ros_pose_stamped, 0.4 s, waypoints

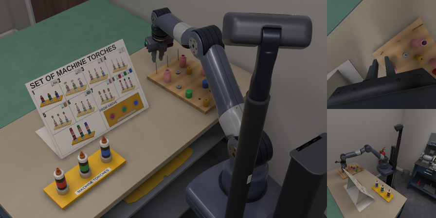R 723 -77 112, 20 -2 -98, -13 -99 -1, 21. Base. Camera -514 693 1147, 62 -40 -67, -54 -84 0
pose: {position: {x: 0.7228, y: -0.0771, z: 0.1123}, orientation: {x: 0.993, y: -0.063, z: 0.099, w: 0.003}}
gripper: {position: 0.0213}
base: {forward: 0.0000, left: 0.0000, turn_left: 0.000}

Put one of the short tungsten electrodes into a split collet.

pose: {position: {x: 0.7342, y: -0.0820, z: 0.1060}, orientation: {x: 0.993, y: -0.063, z: 0.102, w: 0.006}}
base: {forward: 0.0000, left: -0.0001, turn_left: 0.000}
